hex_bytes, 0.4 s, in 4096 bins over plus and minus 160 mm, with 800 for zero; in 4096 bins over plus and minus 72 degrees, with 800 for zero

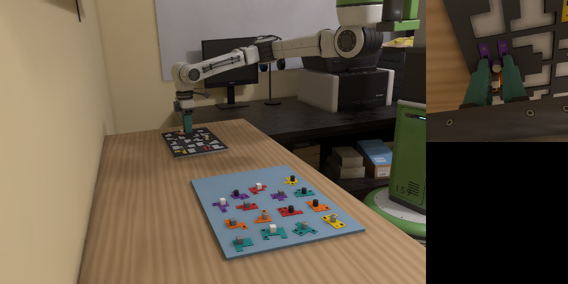R -124 377 1323, 0 100 0, 29 0 -96, 19. Base. Camera 404, -2 32 95, 100 6 0

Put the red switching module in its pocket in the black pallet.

8158756A7800800800CD7800800800
